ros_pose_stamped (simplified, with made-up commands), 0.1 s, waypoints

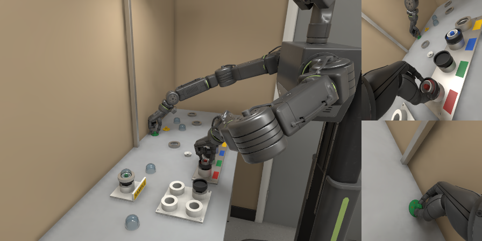R 672 -259 18, 0 0 -100, 93 38 0, 4, tips 13 28 104, 13 52 105, 6 37 62, -8 34 55, -18 33 50. L 393 78 73, 0 0 -100, -80 60 0, 20, tips 14 -17 104, 13 -61 105, 5 -38 53, -8 -36 47, -18 -35 42. Base. Camera 376 892 547, 13 -92 -37, -99 -14 1
right_pose: {position: {x: 0.6717, y: -0.2588, z: 0.0176}, orientation: {x: -0.557, y: -0.831, z: 0.000, w: 0.000}}
right_gripper: {position: 0.0042}
right_thumb: {thumb_x: 0.0130, thumb_y: 0.0277, thumb_z: 0.1042}
right_index: {index_x: 0.0134, index_y: 0.0522, index_z: 0.1051}
right_middle: {middle_x: 0.0055, middle_y: 0.0368, middle_z: 0.0624}
right_ring: {ring_x: -0.0084, ring_y: 0.0335, ring_z: 0.0553}
right_little: {little_x: -0.0180, little_y: 0.0325, little_z: 0.0498}
left_pose: {position: {x: 0.3929, y: 0.0777, z: 0.0729}, orientation: {x: 0.445, y: -0.896, z: -0.001, w: 0.001}}
left_gripper: {position: 0.0196}
left_thumb: {thumb_x: 0.0135, thumb_y: -0.0174, thumb_z: 0.1043}
left_index: {index_x: 0.0129, index_y: -0.0614, index_z: 0.1053}
left_middle: {middle_x: 0.0055, middle_y: -0.0380, middle_z: 0.0529}
left_ring: {ring_x: -0.0081, ring_y: -0.0363, ring_z: 0.0469}
left_little: {little_x: -0.0184, little_y: -0.0352, little_z: 0.0425}
base: {forward: 0.0000, left: 0.0000, turn_left: 0.000}

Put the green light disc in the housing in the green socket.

right_pose: {position: {x: 0.6688, y: -0.2559, z: 0.0239}, orientation: {x: -0.554, y: -0.833, z: 0.000, w: 0.001}}
right_gripper: {position: 0.0000}
right_thumb: {thumb_x: 0.0135, thumb_y: 0.0326, thumb_z: 0.1027}
right_index: {index_x: 0.0138, index_y: 0.0472, index_z: 0.1036}
right_middle: {middle_x: 0.0055, middle_y: 0.0369, middle_z: 0.0614}
right_ring: {ring_x: -0.0084, ring_y: 0.0335, ring_z: 0.0543}
right_little: {little_x: -0.0175, little_y: 0.0325, little_z: 0.0492}
left_pose: {position: {x: 0.3994, y: 0.0863, z: 0.0938}, orientation: {x: 0.441, y: -0.897, z: 0.001, w: 0.000}}
left_gripper: {position: 0.0295}
left_thumb: {thumb_x: 0.0136, thumb_y: -0.0111, thumb_z: 0.1043}
left_index: {index_x: 0.0129, index_y: -0.0671, index_z: 0.1053}
left_middle: {middle_x: 0.0055, middle_y: -0.0365, middle_z: 0.0580}
left_ring: {ring_x: -0.0081, ring_y: -0.0352, ring_z: 0.0510}
left_little: {little_x: -0.0184, little_y: -0.0347, little_z: 0.0445}
base: {forward: 0.0000, left: 0.0001, turn_left: 0.000}
